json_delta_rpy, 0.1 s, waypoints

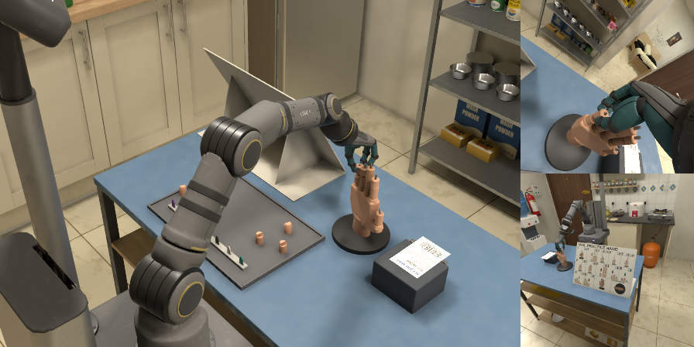R 646 92 182, 3 -1 -100, 95 -30 3, 10, tips 13 27 104, 21 48 106, 5 50 106. Base. Camera -356 -737 1111, 52 61 -59, 76 -65 0

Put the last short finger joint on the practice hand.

{"arm": {"position": {"x": -0.1, "y": 0.3, "z": -8.2}, "grip": 0.00, "thumb": {"thumb_x": 1.4, "thumb_y": 8.9, "thumb_z": -2.6}, "index": {"index_x": -1.1, "index_y": -5.4, "index_z": -1.7}, "middle": {"middle_x": -0.1, "middle_y": -4.1, "middle_z": -2.1}}, "base": {"forward": 0.7, "left": 0.2, "turn_left": 0.0}}
